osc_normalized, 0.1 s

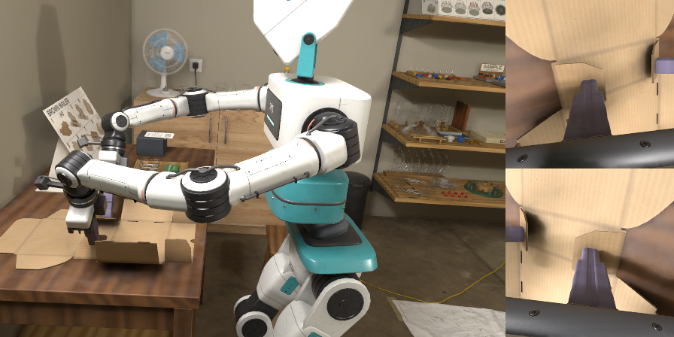R 568 -51 37, 3 47 -88, -5 -88 -47, 0. L 577 94 37, -3 -47 -88, -6 -88 47, 0. Base. Camera 371 1118 604, -16 -93 -33, -99 14 9

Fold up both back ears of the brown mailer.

[0.001, 0.015, -0.014, 0.000, 0.000, 0.000, 0.99, -0.001, -0.008, -0.013, 0.000, 0.000, 0.000, 0.99, 0.000, 0.000, 0.000]
